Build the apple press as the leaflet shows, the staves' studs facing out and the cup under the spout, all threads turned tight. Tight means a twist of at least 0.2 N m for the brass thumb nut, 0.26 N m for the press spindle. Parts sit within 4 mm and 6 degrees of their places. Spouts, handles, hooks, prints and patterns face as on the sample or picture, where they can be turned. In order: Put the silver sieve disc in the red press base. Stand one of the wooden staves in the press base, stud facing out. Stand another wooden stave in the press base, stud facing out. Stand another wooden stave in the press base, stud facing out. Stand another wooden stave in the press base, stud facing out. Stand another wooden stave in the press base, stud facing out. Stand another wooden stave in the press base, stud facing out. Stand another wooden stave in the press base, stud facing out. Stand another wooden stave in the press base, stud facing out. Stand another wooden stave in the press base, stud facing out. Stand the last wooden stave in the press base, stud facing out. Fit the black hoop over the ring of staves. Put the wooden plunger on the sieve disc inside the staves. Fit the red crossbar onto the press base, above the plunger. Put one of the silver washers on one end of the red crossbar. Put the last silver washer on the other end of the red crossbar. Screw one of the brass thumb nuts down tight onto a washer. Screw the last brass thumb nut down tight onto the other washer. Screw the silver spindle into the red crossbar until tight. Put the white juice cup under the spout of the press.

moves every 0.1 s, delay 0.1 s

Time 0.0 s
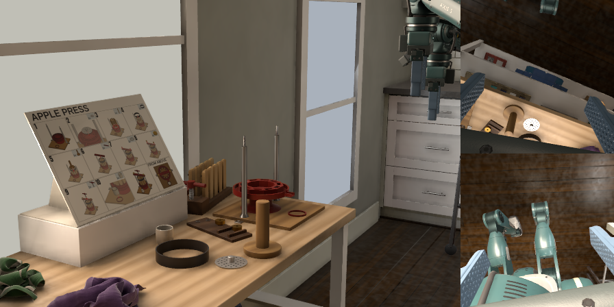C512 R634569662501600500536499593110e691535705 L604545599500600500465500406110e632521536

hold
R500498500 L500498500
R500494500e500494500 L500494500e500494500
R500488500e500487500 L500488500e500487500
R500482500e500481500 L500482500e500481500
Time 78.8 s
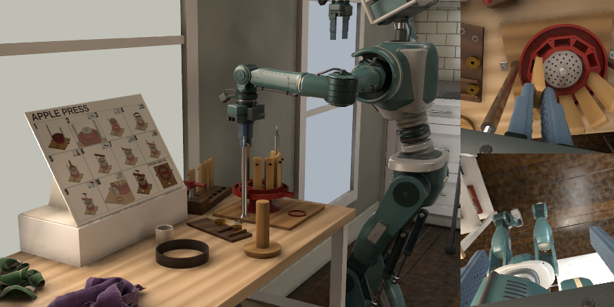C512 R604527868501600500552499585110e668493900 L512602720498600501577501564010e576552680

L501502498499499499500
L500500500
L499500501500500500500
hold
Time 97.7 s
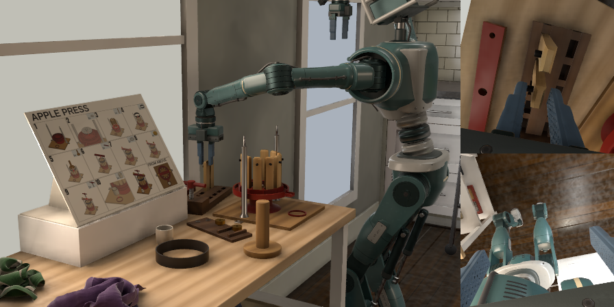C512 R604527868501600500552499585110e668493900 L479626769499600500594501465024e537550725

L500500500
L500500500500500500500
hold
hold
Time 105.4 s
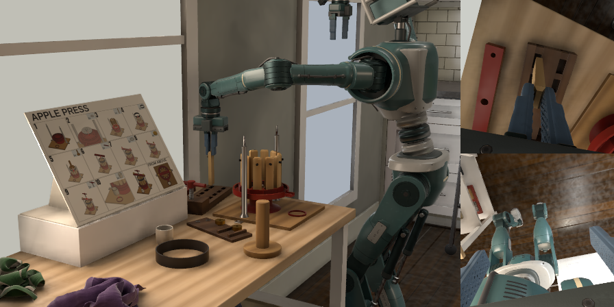C512 R604527868501600500552499585110e668493900 L485615776499600501594501465010e538545722

L521466466500504500500
L522467465500505500500
L522468465500504500500
L522468464499504499500
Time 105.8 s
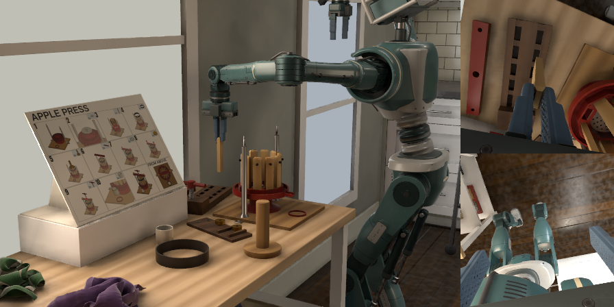C512 R604527868501600500552499586110e668493900 L492603764499600501592502460010e545542709

L523468464499504499500
L523467465500504500500
L523468464500504500500
L522469464500505499500
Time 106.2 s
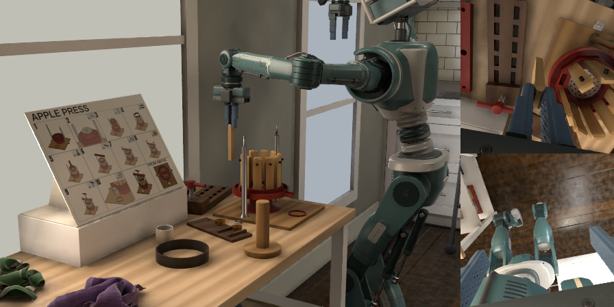C512 R604527868501600500552499585110e668493900 L503588748498600501589502454010e558544693

L521475465499504499500
L516499474499503499500
L510527485
L504544494
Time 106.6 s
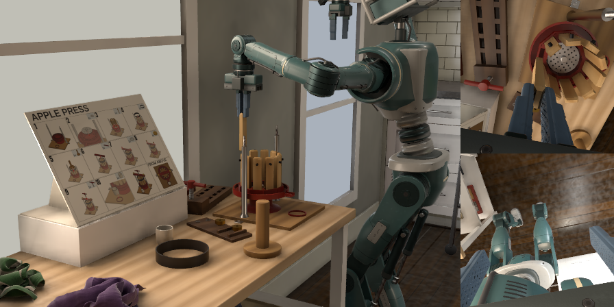C512 R604527868501600500552499585110e668493900 L511581736499600501587501450010e565547687

L501547498
L500538500
L500528500
L500514500
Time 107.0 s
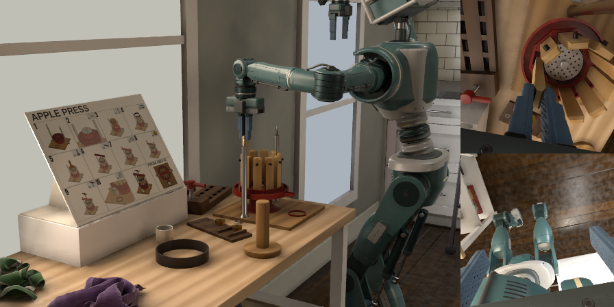C512 R604527868501600500552499585110e668493900 L512600734500600500586501450010e568550685

hold
L500500500
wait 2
L500503500501501500500
L500507500
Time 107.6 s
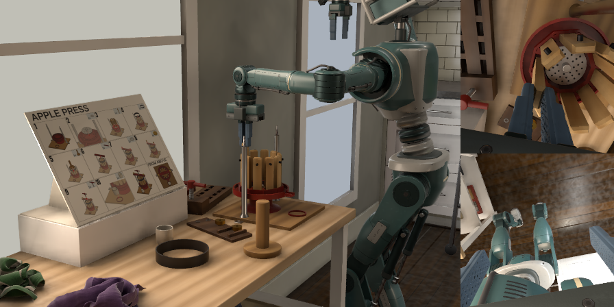C512 R604527868501600500552499585110e668493900 L512603734499600500586501450010e568550685

L500510500501500501500
L500510500
L500510500
L500510500
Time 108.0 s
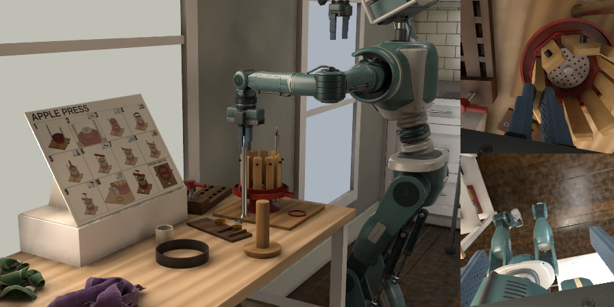C512 R604527868501600500552499585110e668493900 L512607734499600502586502449010e569551684

L500509500
L500507500
hold
hold
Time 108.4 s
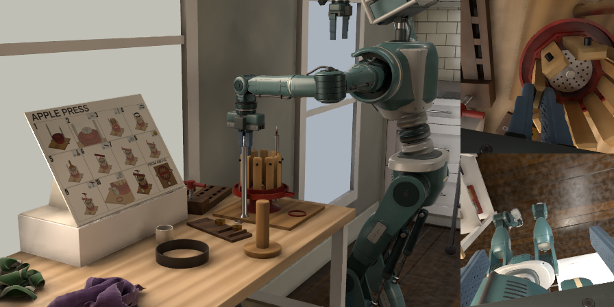C512 R604527868501600500552499585110e668493900 L512611734499600502586502449010e569551684

hold
L499500500500500500511
hold
hold
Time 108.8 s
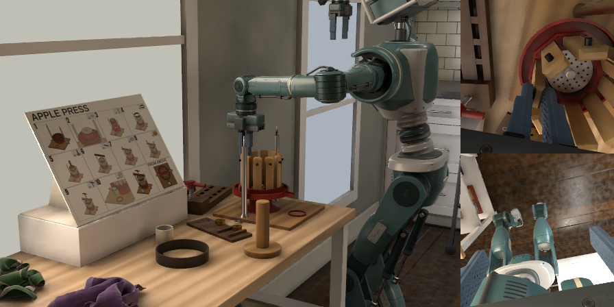C512 R604527868501600500552499586110e668493900 L512610734499600502586502449016e569551684

hold
L500494500
L499483501
L491474502
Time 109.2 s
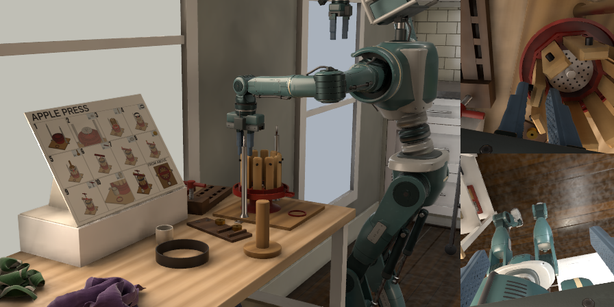C512 R604527868501600500552499585110e668493900 L512609734499600502586502449021e569551684

L478470504499501499500
L468470506
L464470508
L463470507499501500500
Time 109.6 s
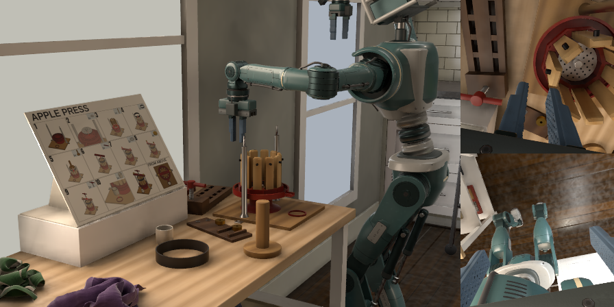C512 R604527868501600500552499585110e668493900 L502597736500600501586501449021e560547691

L464470507
L469475506499501500500
L476481505
L485488502500501500500
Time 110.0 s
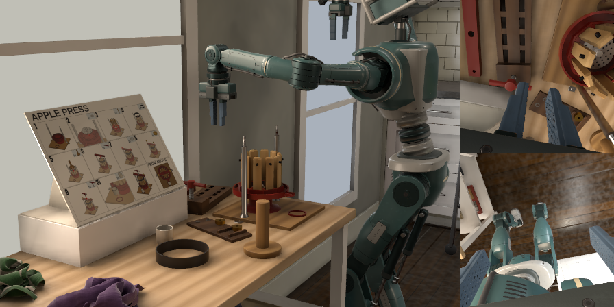C512 R604527868501600500552499586110e668493900 L488585739500600500585500448021e551542701

hold
L499499500
hold
hold
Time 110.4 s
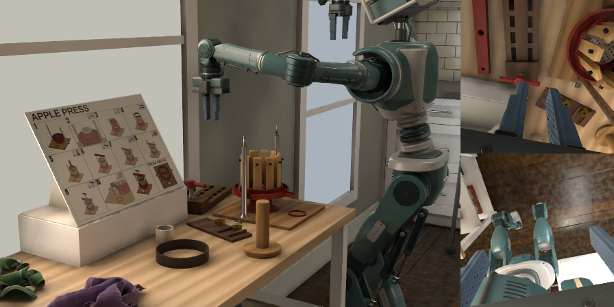C512 R604527868501600500552499586110e668493900 L485583739500600500585500447021e550541703

B498501500
B491506500
B482512500
B471519500
B463525500
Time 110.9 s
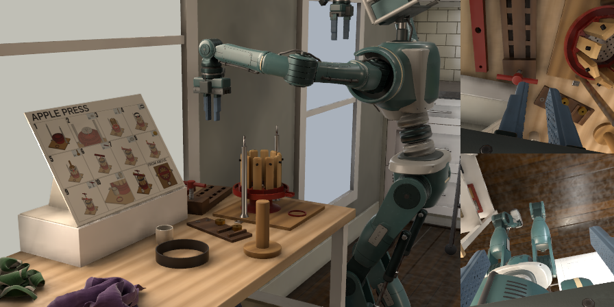C512 R607527863501600500552500585110e672493893 L488583734500600500585500447021e553541695

B456529500
B450533500
B446535500
B444537500
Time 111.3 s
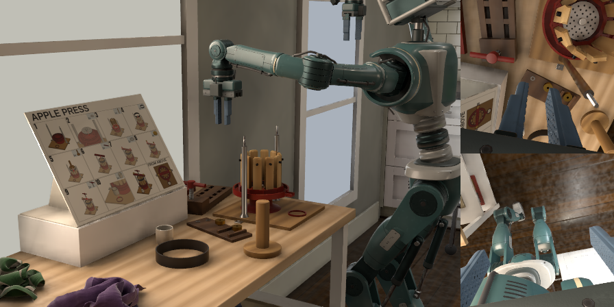C512 R617527843501600500552500586110e682493871 L498583713500600500585500447021e564542674

B445536500
B447535500
B451532500
B456529500
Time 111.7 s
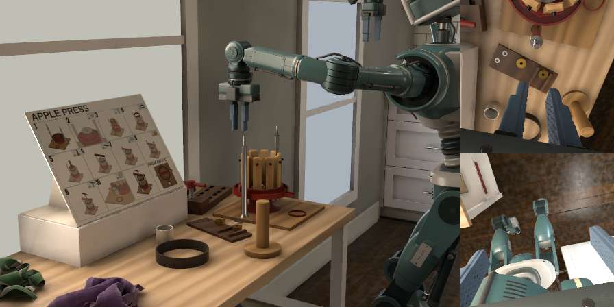C512 R629527818501600500552499585110e694493847 L510583689500600500585500447021e575542650

B463524500
B472518500
B482512500
B492506500
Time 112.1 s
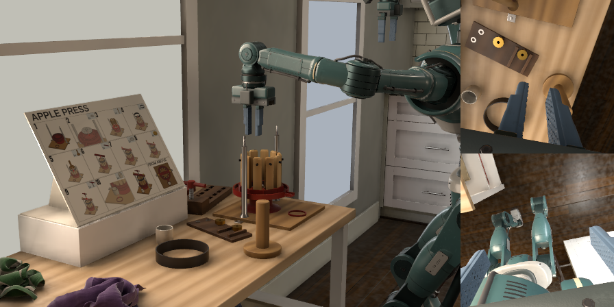C512 R636526803501600501552499586110e700493836 L517583674500600500585500447021e581542638

B498503500
B500505500
B500510500
B500516500
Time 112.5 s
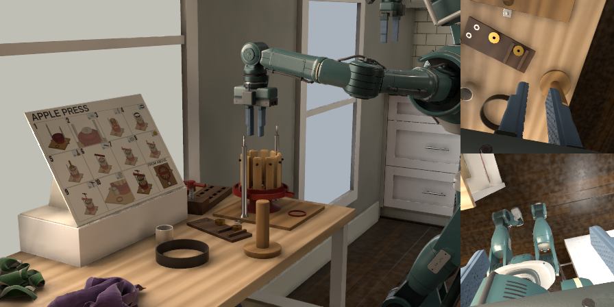C512 R636527801501600500552500585110e700493832 L517583671500600500585500447021e581542634

B500521500
B500525500
B500528500
B500531499
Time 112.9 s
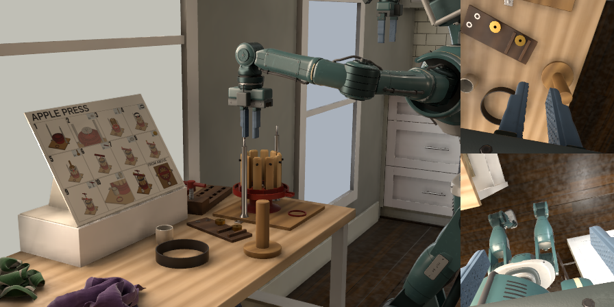C512 R631527793501600500552499585110e695493823 L512583663500600500585500447021e576542625

B500534499
B500536500
B500538500
B500539500
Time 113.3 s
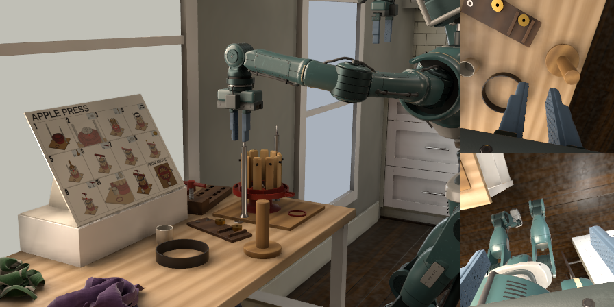C512 R624527780501600500552499585110e687493811 L505583651500600500585500447021e568542613

B500540500
B500539500
B500538500
B501535499
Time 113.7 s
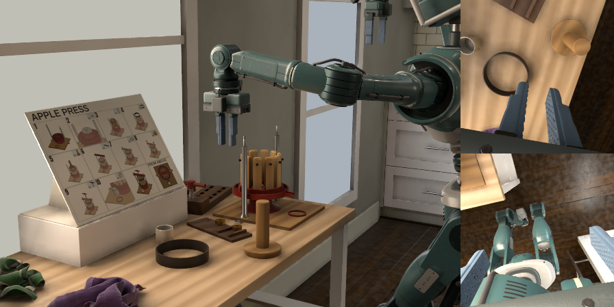C512 R615527766501600500552499585110e679493796 L496583637500600500585500447021e560542599

B501533499
B500531500
B500528500
B500524500
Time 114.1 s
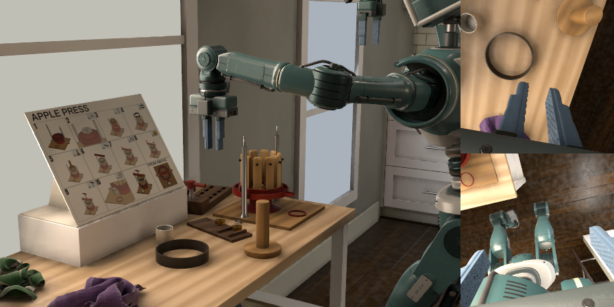C512 R608527755501600500552499585110e672493785 L489583626500600500585500447021e552542588

B500520500
B500515500
B500511500
B500506500
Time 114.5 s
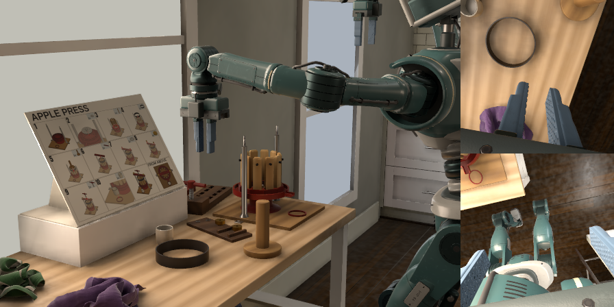C512 R604527748501600500552499585110e668493779 L485583619500600500585500447021e549542582

hold
hold
hold
hold
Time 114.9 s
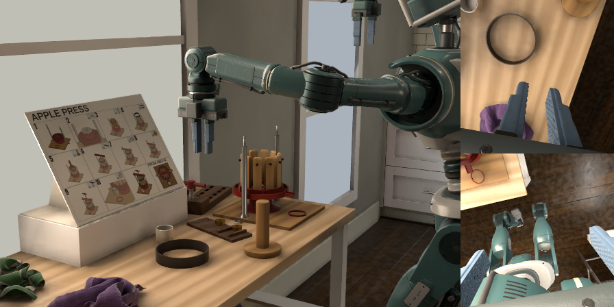C512 R604527747501600500552499585110e668493779 L485583618500600500585500447021e549542582

hold
L500512500
L501524501
L501538501
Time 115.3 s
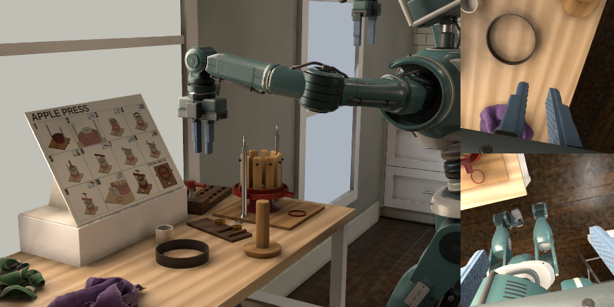C512 R604527747501600500552499585110e668493779 L485586618500600500585500447021e549543581

L501546501
L502551501
L502551501
L502551501
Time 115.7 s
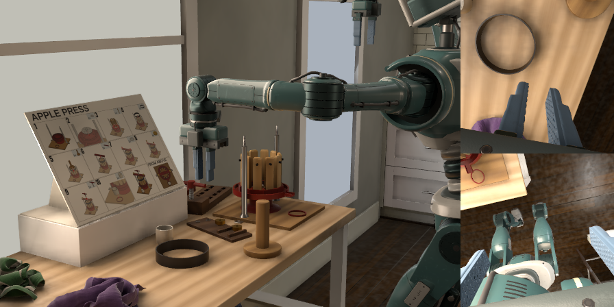C512 R604527747501600500552499585110e668493779 L485605619500600500585500447021e549548580

L502552501
L501550501500499500500
L501546502e494508508
L501537502
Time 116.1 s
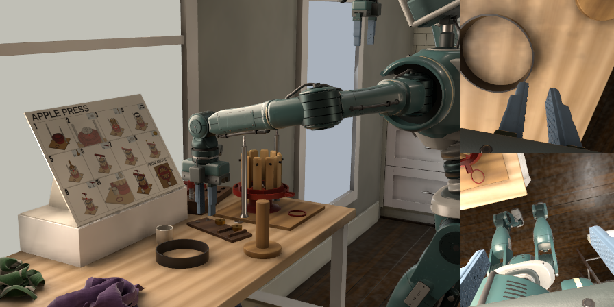C512 R604527747501600500552499585110e668493779 L486626619500600500585499447021e547552582

L501526501
L501514500
hold
hold
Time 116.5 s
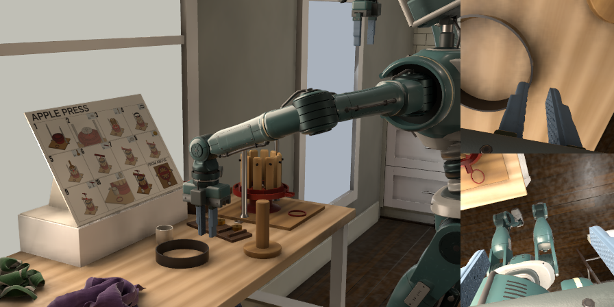C512 R604527747501600500552499585110e668493779 L486636619500600500585500447021e546554584

hold
hold
L497509499
L495519499
L494525499500500501500
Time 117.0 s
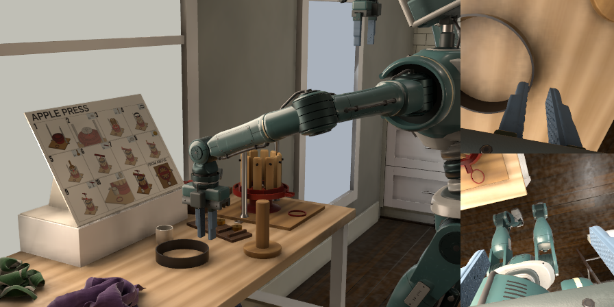C512 R604527747501600500552499585110e668493779 L485638619500600500585500447021e546555584

L494526500
L496523499
L498517500
L500509500
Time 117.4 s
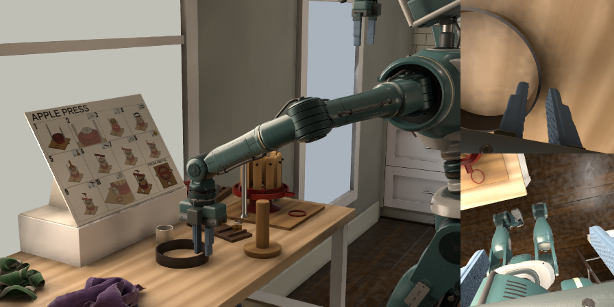C512 R604527747501600500552499585110e668493779 L483649619499600500585500447021e544559589

hold
hold
L500500500501500500479
hold
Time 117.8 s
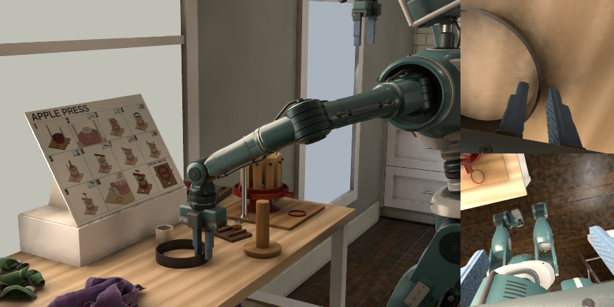C512 R604527747501600500552499585110e668493779 L484649619499600500585501447019e544560589

L500500500500500500500
hold
hold
hold
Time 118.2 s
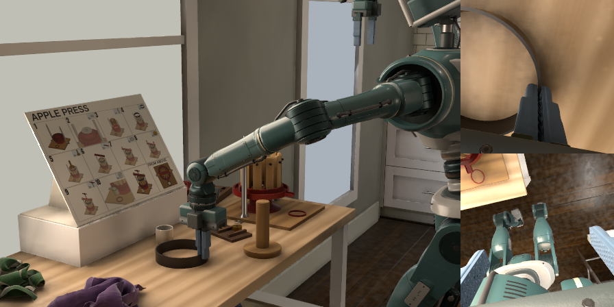C512 R604527747501600500552499585110e668493779 L484650619499600500585501447002e544560589

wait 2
L500487501
L502473505
L508463516
L516462528
